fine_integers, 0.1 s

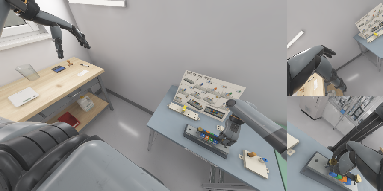R 539 -277 109, 0 0 -100, -100 6 0, 21, tips 17 28 123, 25 67 124, 6 64 123, -13 40 66. L 330 510 552, 0 0 -100, -100 0 0, 96, tips 17 13 122, 29 -106 123, 6 -107 125, -18 -107 121. Base. Camera 119 42 720, 58 35 -73, 51 -86 0
53864,-27651,10892,-21521,22829,-42,2058,1684,2816,12291,2532,6670,12432,560,6377,12340,-1312,4024,6601,32990,51029,55200,22209,-22209,5,9600,1685,1268,12194,2906,-10601,12348,560,-10693,12458,-1799,-10700,12100,0,0,0

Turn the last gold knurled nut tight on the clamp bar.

53792,-27856,10850,-15249,27433,-115,173,2030,5701,11196,2431,5266,11983,560,5203,11841,-1310,4021,6358,32976,50886,55265,22212,-22216,3,9600,1685,1268,12194,2906,-10601,12348,560,-10693,12458,-1799,-10700,12100,-2,0,-6
